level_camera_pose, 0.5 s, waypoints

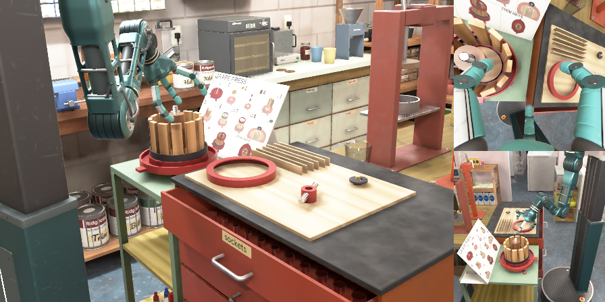R -133 317 1392, 53 84 8, 31 -10 -95, 121, tips 0 -75 153, 57 33 153, -57 33 153. Base. Camera 481, -1 32 95, 100 4 0
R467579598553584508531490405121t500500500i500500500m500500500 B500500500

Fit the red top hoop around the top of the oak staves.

R486592576527596504518499402093t500519500i489494500m510494500
